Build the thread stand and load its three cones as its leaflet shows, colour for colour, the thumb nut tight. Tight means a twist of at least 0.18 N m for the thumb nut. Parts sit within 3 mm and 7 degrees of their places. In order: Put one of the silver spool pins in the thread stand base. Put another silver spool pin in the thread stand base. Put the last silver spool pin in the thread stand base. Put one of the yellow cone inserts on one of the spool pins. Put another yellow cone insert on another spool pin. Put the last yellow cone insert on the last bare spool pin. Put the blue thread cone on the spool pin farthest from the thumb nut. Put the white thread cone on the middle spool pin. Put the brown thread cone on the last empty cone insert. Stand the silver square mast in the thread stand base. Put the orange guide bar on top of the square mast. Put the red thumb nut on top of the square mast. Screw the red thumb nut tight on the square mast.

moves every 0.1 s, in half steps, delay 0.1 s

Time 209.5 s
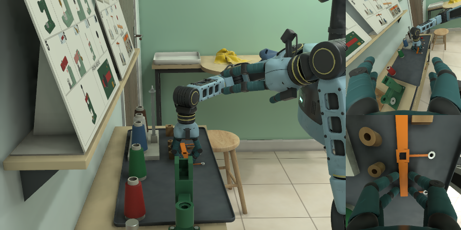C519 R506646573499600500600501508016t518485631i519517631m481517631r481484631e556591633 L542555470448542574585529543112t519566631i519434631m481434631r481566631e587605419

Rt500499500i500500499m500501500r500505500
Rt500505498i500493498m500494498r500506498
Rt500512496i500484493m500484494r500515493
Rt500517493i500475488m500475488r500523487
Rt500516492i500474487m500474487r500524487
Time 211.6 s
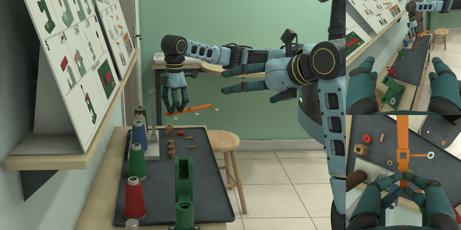C519 R496603594500600500536500407001t519491629i519509629m481509629r481492629e555568638 L542555470448542574585529543112t519566631i519434631m481434631r481566631e587605419

R473406559502622499500e501428496
R470416558500622500500e499434492
R466430559500622500500e495442487
R461442563500622500500e491454482
R454456566502622499500
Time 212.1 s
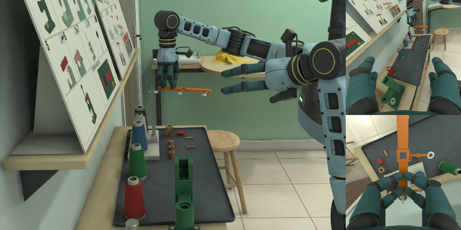C519 R490586605501600500457500410001t519492629i519509629m481509629r481492629e554556637 L542555470448542574585529543112t519566631i519434631m481434631r481566631e587605419

R449470570502622499500
R444488569502620499500
R445504565500616500500
R453514553501600502500
R469516537503578501500
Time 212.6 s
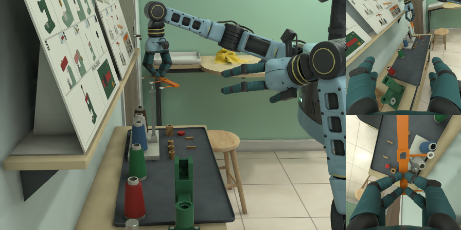C519 R481581617502600499408501461001t519492629i519509629m481509629r481492629e550553632 L542555470448542574585529543112t519566631i519434631m481434631r481566631e587605419

R484514521503550501500
R495510508503528501500
R499504504501512502500
R501502502
hold
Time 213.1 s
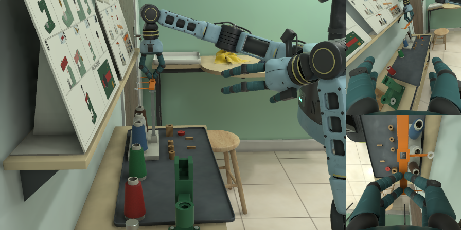C519 R476584622501600499400501496001t519492629i519509629m481509629r481492629e548553629 L542555470448543574585529543112t519566631i519434631m481434631r481566631e587605419

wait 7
R504498499
hold
hold
hold
R503504501500498500500
R503512501503496501500
R501518502
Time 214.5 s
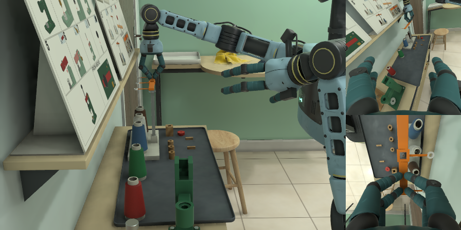C519 R476584622501600499400501496001t519492629i519509629m481509629r481492629e548553630 L542555470448542574585529543112t519566631i519434631m481434631r481566631e587605419

R503522501501496502500
R502520499500498500500
R502518499
R502516499
R503514501
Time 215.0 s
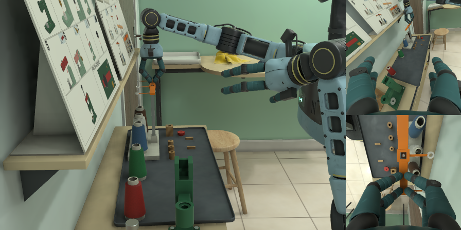C519 R476588622500600500400500494001t519492629i519509629m481509629r481492629e549555630 L542555470448542574585529543112t519566631i519434631m481434631r481566631e587605419

R503510501
hold
hold
hold
hold
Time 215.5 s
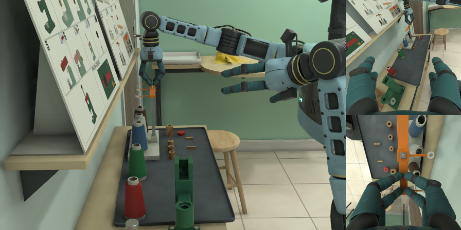C519 R476590622501600500400501494001t519492629i519509629m481509629r481492629e549556631 L542555470448542574585529543112t519566631i519434631m481434631r481566631e587605419

Rt500509496i500484491m500485492r500516491
Rt500500499i500494497m500495497r500505497
R504498499t500491502i500507501m500507501r500492501
Rt500488502i500512502m500512502r500487502
Rt500489503i500514503m500513503r500486503
Rt500494501i500508502m500508502r500492502
Rm500503501
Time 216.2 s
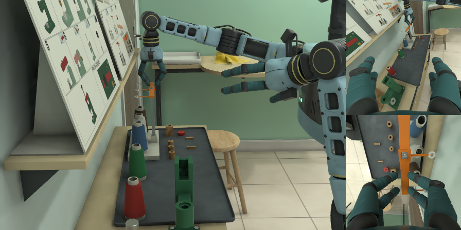C519 R476590622501600500400501494021t519481631i519518631m481518630r481482631e549556631 L542555470448542574585529543112t519566631i519434631m481434631r481566631e587605419

Ri500501500
hold
hold
hold
hold
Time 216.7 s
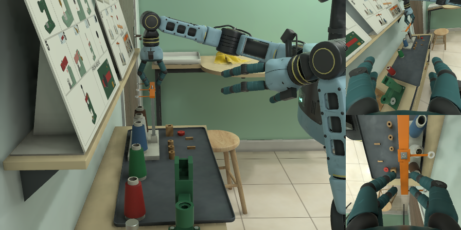C519 R476590622501600500400501494026t519479631i519521631m481521631r481479631e549556631 L542555470448542574585529543112t519566631i519434631m481434631r481566631e587605419

hold
hold
hold
hold
hold
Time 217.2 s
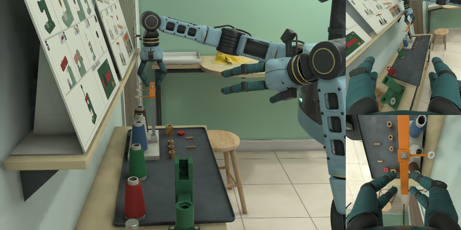C519 R476590622501600500400501494027t519479631i519521631m481521631r481479631e549556631 L542555470448542574585529543112t519566631i519434631m481434631r481566631e587605419

hold
R511480502500490500500e505486502
R524464506500476500500
R557474515500454500500
R587506523500432500500
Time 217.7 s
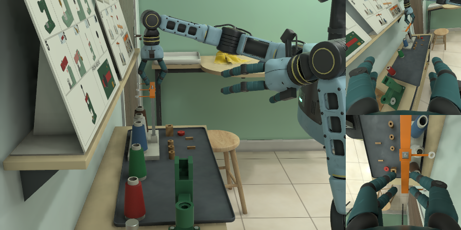C519 R477588622501600500400501490027t519479631i519521631m481521631r481479631e550555632 L542555470448543574585529543112t519566631i519434631m481434631r481566631e587605419

R599550532500414500500
R593586534498404501500
R572616533497400499500
R551634530499398498500
R536646527499400498500
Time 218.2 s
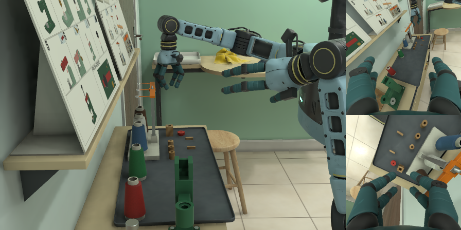C519 R492597628499600501419500441027t519478631i519521631m481521631r481479631e564561646 L542555470448542574586529543112t519566631i519434631m481434631r481566631e587605419

R527650526499402498500e536532523
R529652528500404500500
R532646529500408500500
R534624524498420501500
R530594519498436501500
